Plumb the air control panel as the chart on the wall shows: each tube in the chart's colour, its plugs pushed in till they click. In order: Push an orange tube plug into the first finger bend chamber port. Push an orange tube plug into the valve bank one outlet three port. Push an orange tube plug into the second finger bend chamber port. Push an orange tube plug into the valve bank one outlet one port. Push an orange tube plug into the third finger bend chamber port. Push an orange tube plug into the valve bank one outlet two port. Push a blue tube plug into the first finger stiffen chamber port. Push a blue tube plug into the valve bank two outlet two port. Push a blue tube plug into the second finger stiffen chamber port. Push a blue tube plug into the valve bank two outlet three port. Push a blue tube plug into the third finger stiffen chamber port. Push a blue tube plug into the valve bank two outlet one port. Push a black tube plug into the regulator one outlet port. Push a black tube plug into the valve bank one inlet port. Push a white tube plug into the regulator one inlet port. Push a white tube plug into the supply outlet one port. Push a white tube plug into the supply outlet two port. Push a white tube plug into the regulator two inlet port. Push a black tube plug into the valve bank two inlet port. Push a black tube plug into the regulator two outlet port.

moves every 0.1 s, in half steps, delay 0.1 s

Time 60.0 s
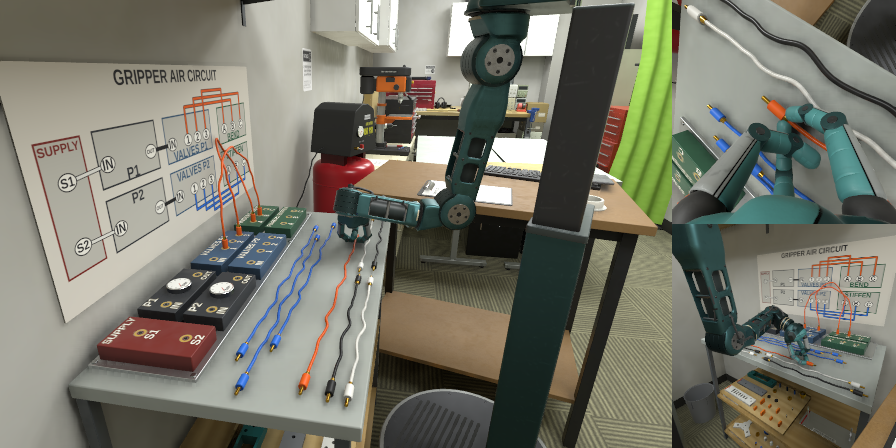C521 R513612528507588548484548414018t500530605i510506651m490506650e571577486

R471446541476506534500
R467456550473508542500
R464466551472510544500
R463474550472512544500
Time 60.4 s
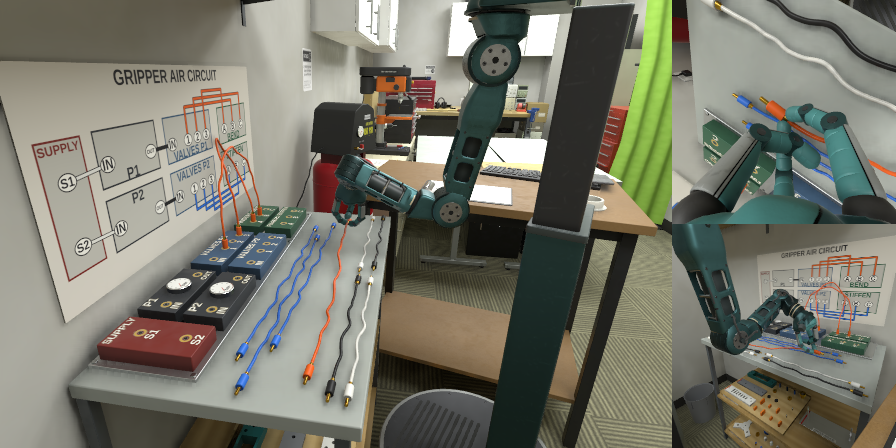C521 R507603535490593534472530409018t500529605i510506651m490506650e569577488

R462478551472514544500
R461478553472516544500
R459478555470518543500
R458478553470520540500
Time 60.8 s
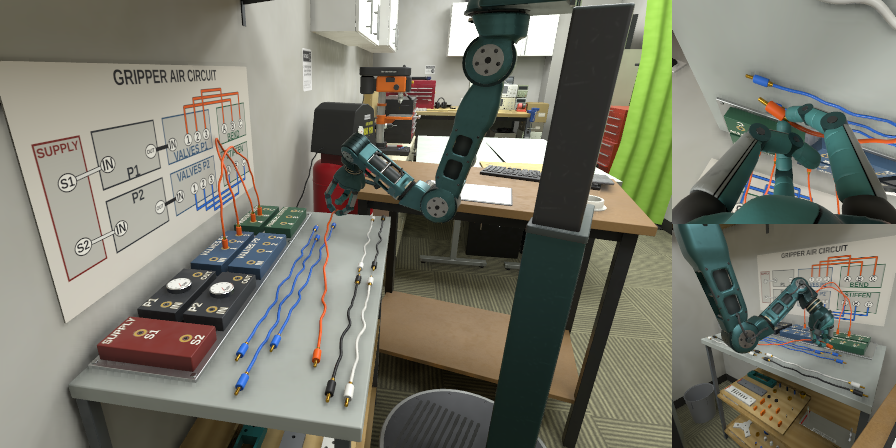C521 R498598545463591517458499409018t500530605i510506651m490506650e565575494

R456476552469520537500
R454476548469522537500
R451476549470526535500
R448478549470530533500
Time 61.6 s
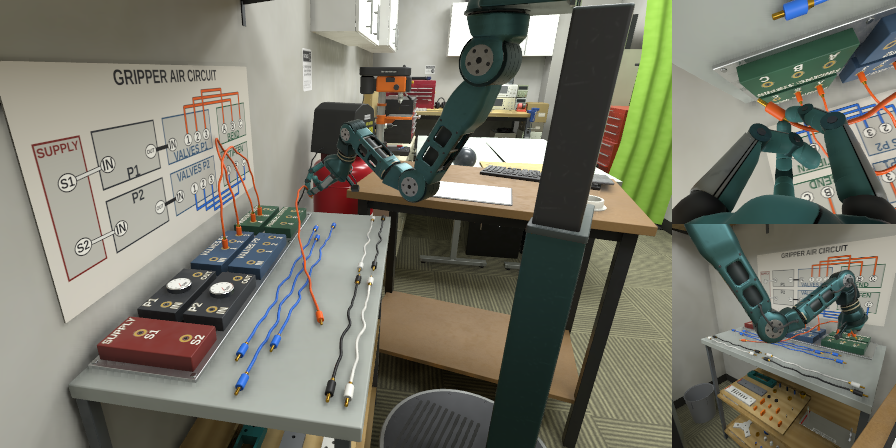C521 R475588568422563504445436446018t500530605i510505650m490506650e552566515

R448504554468536524500
R445508544470540523500
R439510531470540518500
R428508508470540515500
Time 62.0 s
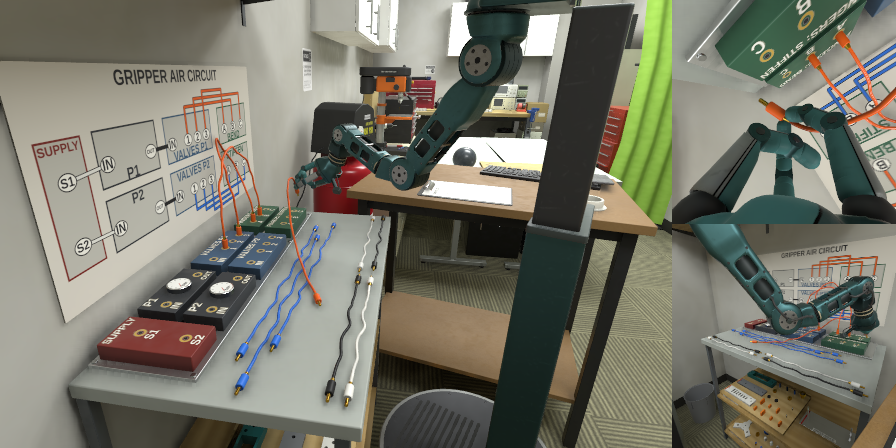C521 R463589579415551513448417479018t500530605i509505650m490506650e546561522

R419506490469540513500
R417512476474538509500
R423518471479530505500
R440524478486520502500
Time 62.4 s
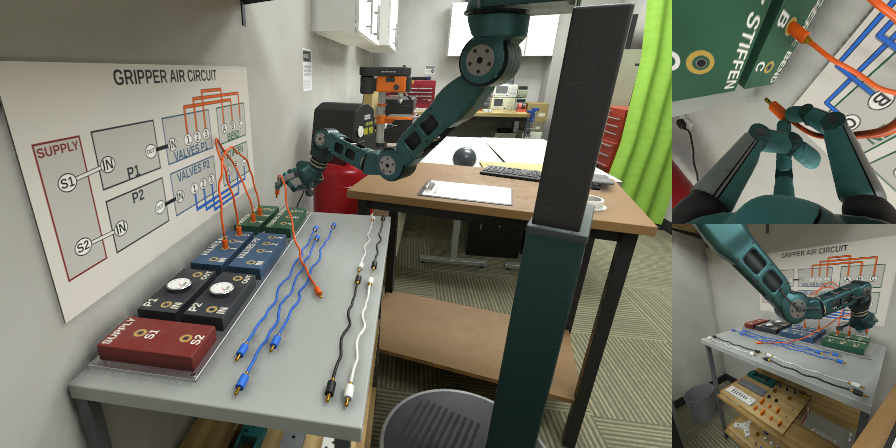C521 R449591578416547525453412507018t500529605i509505650m490506650e539556522

R461524490493510500500
R482516497
hold
hold
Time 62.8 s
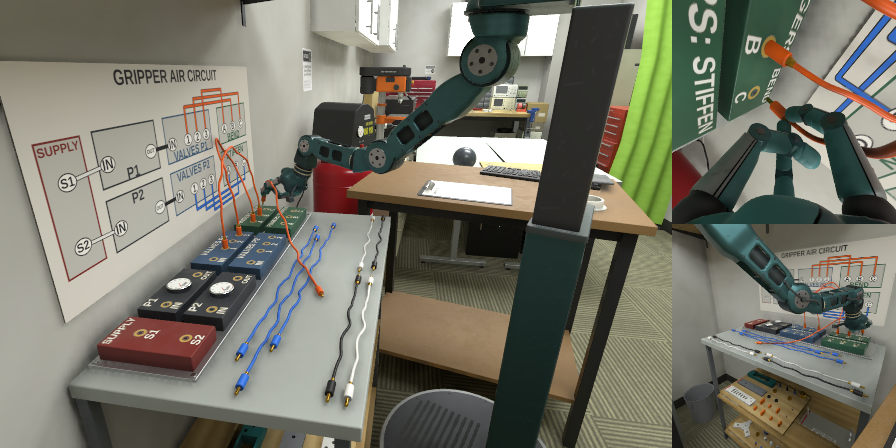C521 R439595575418549530455413517018t500530605i509505650m490506650e532551522

hold
R501500498
hold
R500500500498500499500
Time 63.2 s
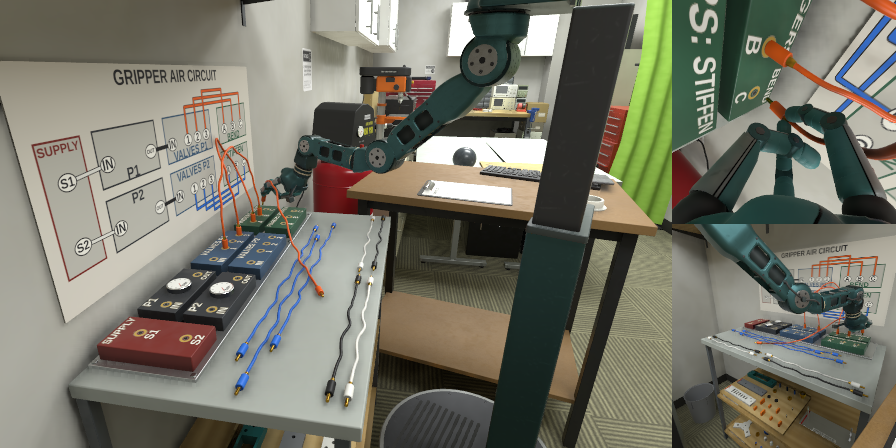C521 R439595575418549530454413517018t500529605i509505650m490506650e532551522

R500498500495502494500
R499496502489504485500
R499496502485504480500
R499496502485506480500
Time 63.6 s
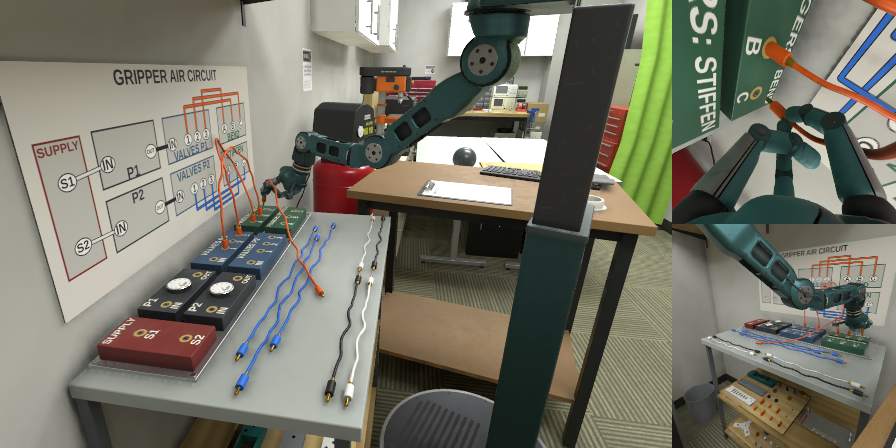C521 R439595575423558528447418524018t500530605i509505650m490506650e528545525

R500498500485506480500
R500496500485504480500
R500496500490502486500
hold
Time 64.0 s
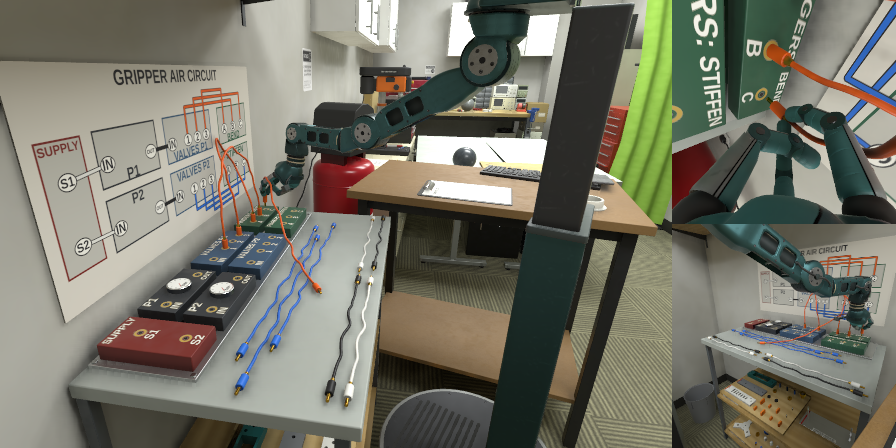C521 R440595575432569524439428532018t500530605i509505650m490506650e522536528

hold
hold
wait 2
R500498500
Re504520498
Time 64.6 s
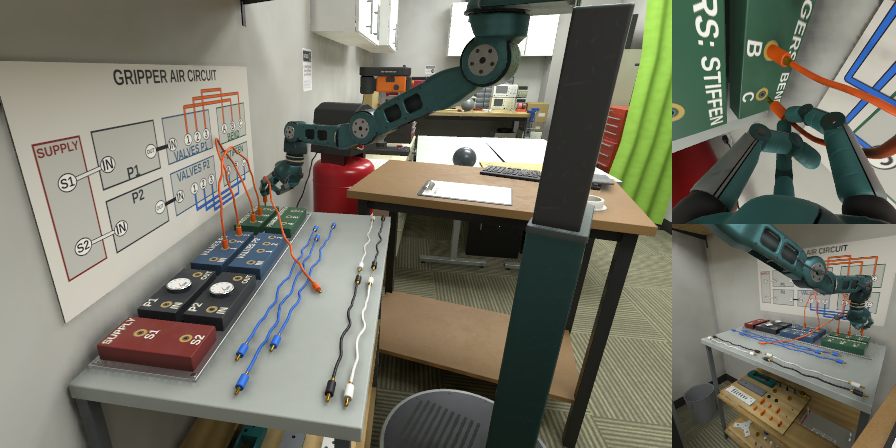C521 R440595575433570524438429533018t500530605i509505650m490506650e521533529

Re504534498
Re504540498
Re503536500
Re500536500
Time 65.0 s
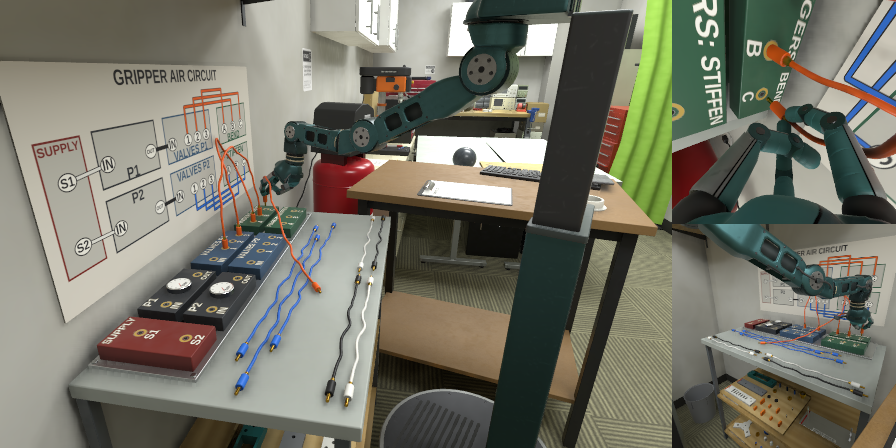C521 R440595575433570524438429533018t500530605i509505650m490506650e521540529

Re500534500
R500500500e500526500
Re500518500
hold
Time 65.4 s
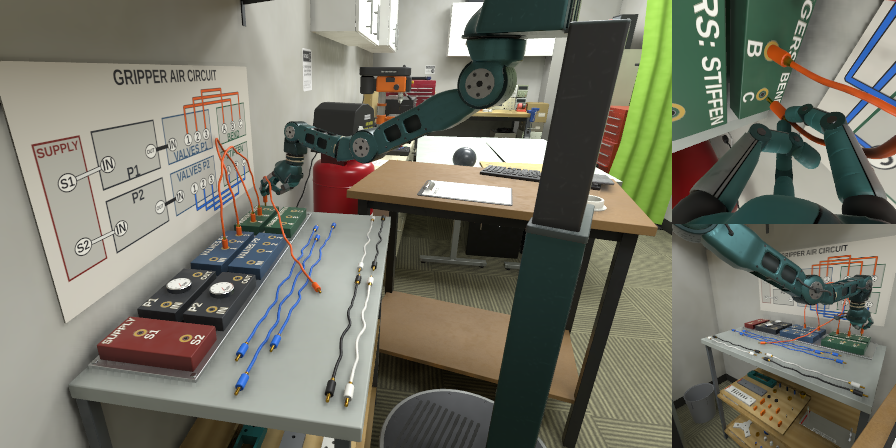C521 R440595575433570524438429533018t500529605i509505650m490506650e521546529

hold
hold
hold
R502508501
R503514500500500497500
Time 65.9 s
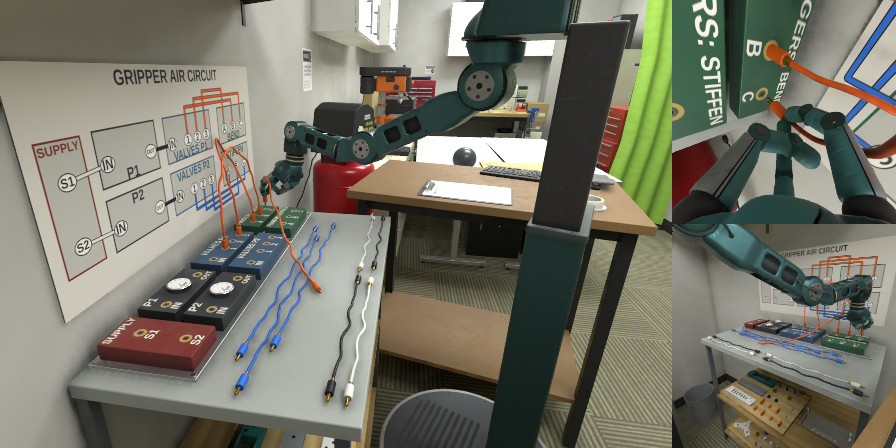C521 R440595575433570524438429533018t500530605i509505650m490506650e521546529

R503514500
R500512500
R500512500
R500514500
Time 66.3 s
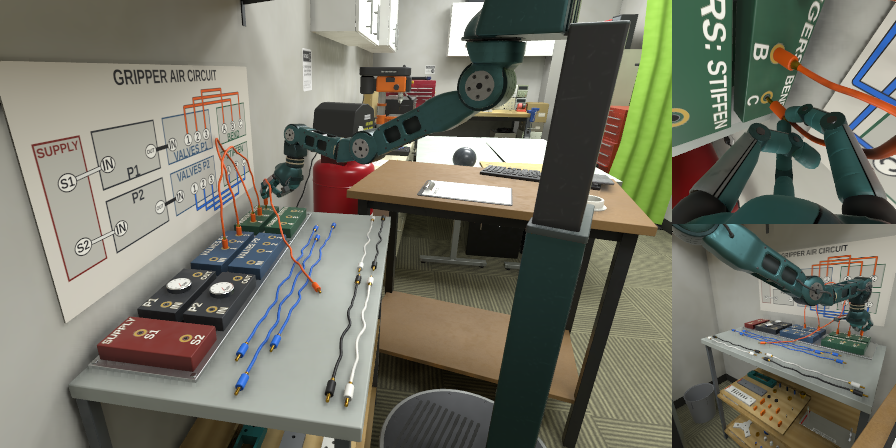C521 R440598575433571524437429533018t500529605i509505650m490506650e521546529

R500514500
R501516498
R501514498
hold
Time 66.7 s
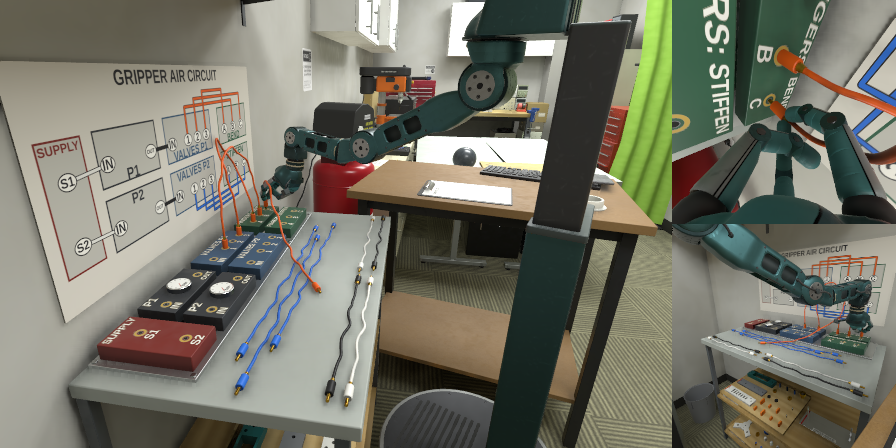C521 R440600575433570524438429533018t500530605i509505650m490506650e521546529

hold
hold
hold
R501512498
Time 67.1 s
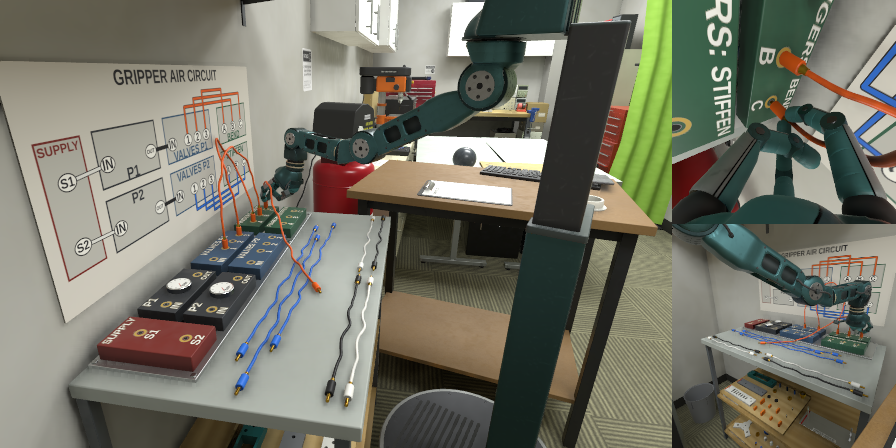C521 R440600575433570524438429533018t500530605i509505650m490506650e521546529

R500518500
R501526498
R502534497
R502538497
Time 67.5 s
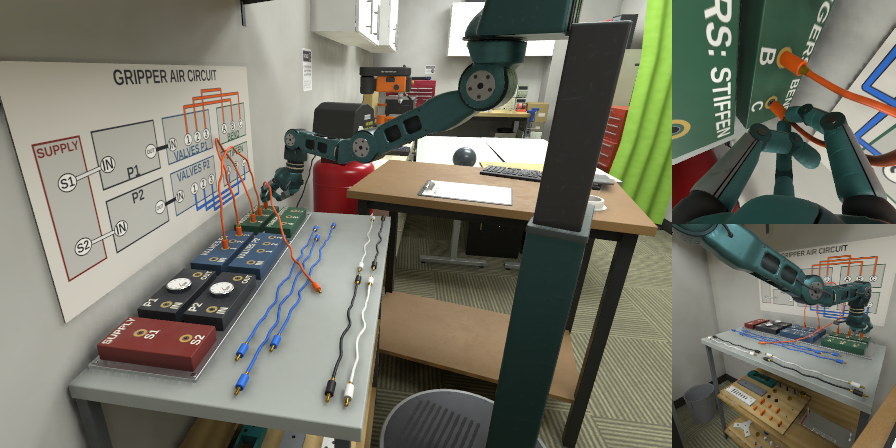C521 R440601576432569525438428532018t500529605i509505650m490506650e521546529

R502538497
R503534500t500500501
R503530500
R503512500t500500502
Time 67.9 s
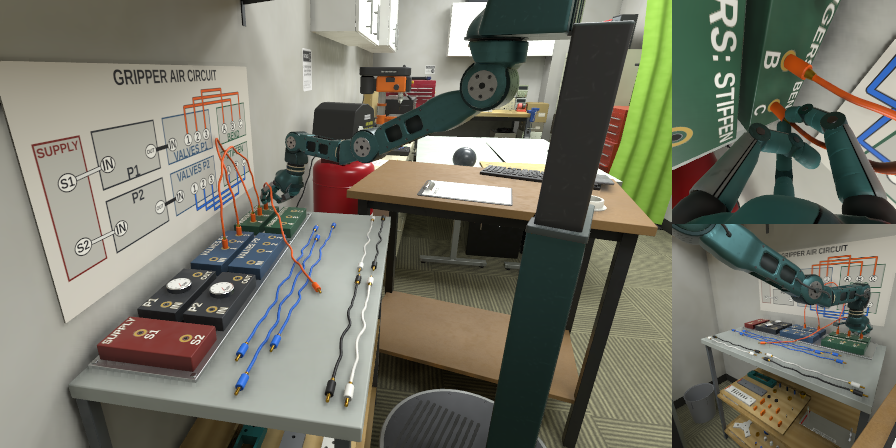C521 R440602575432568525439427532018t500530605i509505650m490506650e521546529

R501494498
R501492498
R501492498
hold
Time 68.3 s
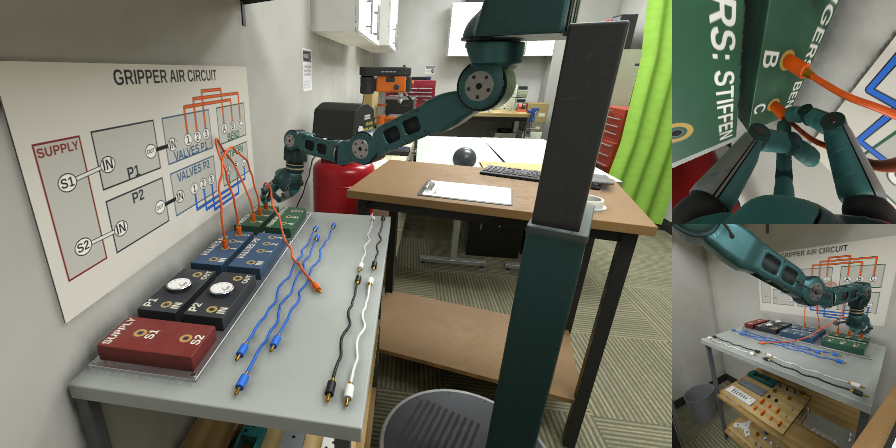C521 R440602575433571524437430533018t500529607i509505650m490506650e521547529

hold
hold
Rt500500499i509505499m491505499
hold
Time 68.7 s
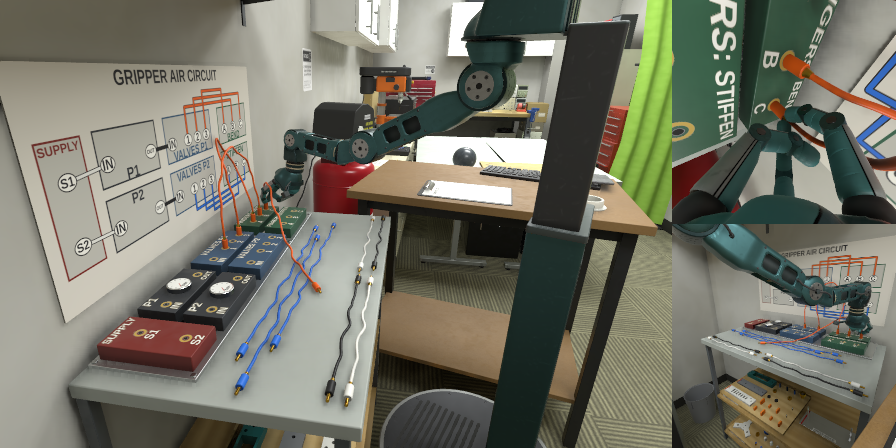C521 R440601575434571524437430533018t500530607i509505650m490506650e521546529

Ri509505499m491505499
R503502500t500500501i507504501m495503501
Ri501501502m500500502
Ri499499503m503499503
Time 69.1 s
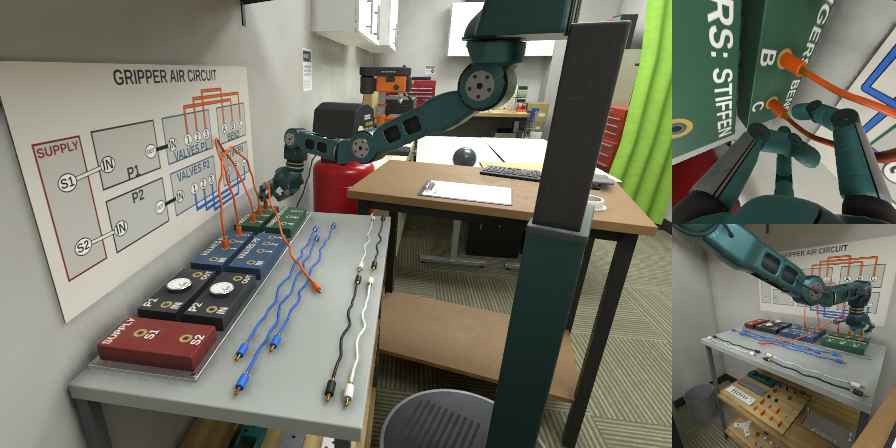C521 R440600575433570524437429533031t500530606i518510649m481511649e521546529

Ri497498502
hold
hold
R524494497496502502500
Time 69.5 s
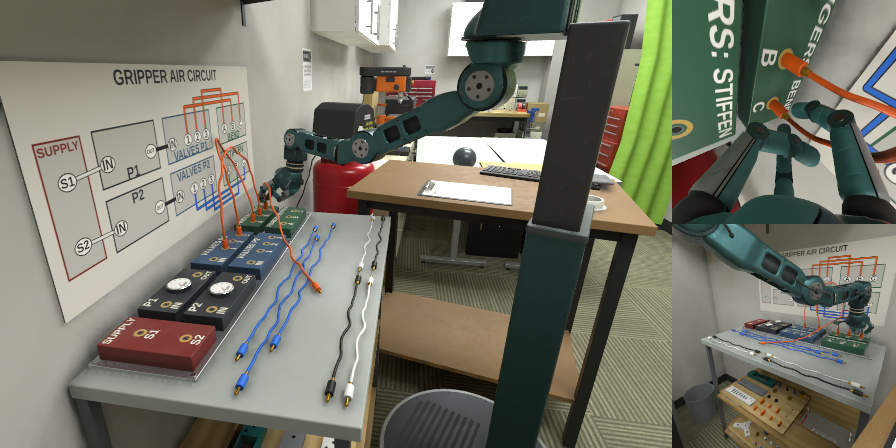C521 R440601575433571524437429533028t500530607i516509652m484509652e521546529

R551490497494504505500
R579490492486510512500
R597488483482514519500
R599490459477516523500
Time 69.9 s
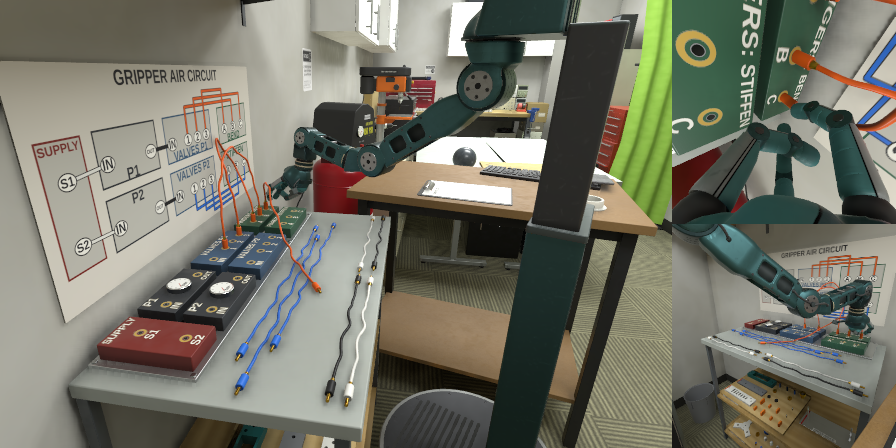C521 R452599574430568523443428541028t500530607i516509652m484509652e534563526

R586490429476520524500
R562492401475520522500
R539494385476520517500
R524498378476518510500
